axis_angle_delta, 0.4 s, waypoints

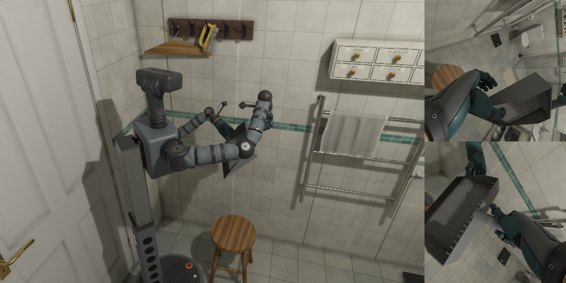R 517 -171 1246, -6 -34 -94, 54 78 -32, 0, tips 64 96 80, 22 41 79, 5 38 65, -10 38 59, -24 37 54. L 482 28 1145, -23 -97 -12, -72 9 69, 57, tips 15 -11 125, 21 -82 125, 4 -84 126, -12 -83 121, -28 -83 109. Camera -278 -1067 1939, 42 74 -52, 87 -50 -1

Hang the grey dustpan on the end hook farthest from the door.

right position: 0.0 0.0 0.1; rotation: 0.71 0.71 0.03 0.4; thumb: 0.0 0.0 0.0; index: 0.0 -0.1 -0.4; middle: 0.1 0.3 -0.4; ring: -0.1 -0.1 -0.1; little: 0.0 0.0 0.1
left position: -1.1 -3.9 -0.3; rotation: 0.83 0.55 -0.01 0.5; gripper: 4.2; thumb: 0.0 -1.4 -0.1; index: 0.0 0.9 -0.1; middle: 0.0 0.7 -0.1; ring: 0.0 0.3 0.0; little: 0.0 0.1 0.0
